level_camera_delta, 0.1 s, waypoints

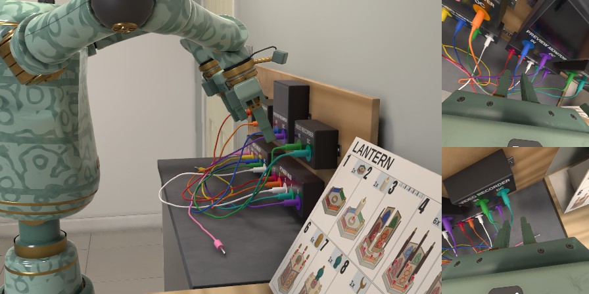R 95 211 1081, 42 91 0, -1 0 -100, 23. L 45 213 1325, 46 89 1, 41 -20 -89, 23. Base. Camera 442, 0 21 98, 100 0 0

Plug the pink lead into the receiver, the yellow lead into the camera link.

R460500490500521501500 L450500540503473502500 B501500501
